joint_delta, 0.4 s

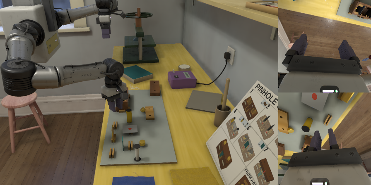R joints 61 76 -71 108 81 -84 85, 442 -449 108, 0 0 -100, -81 -59 0, 24. L joints 99 17 -79 111 103 -99 97, 395 -10 322, 0 0 -100, 0 -100 0, 94. Torso joints 293. Base. Camera 507 -1302 607, 4 89 -46, 100 -6 -3

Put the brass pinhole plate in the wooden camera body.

R483540511456520520594500 B500500500
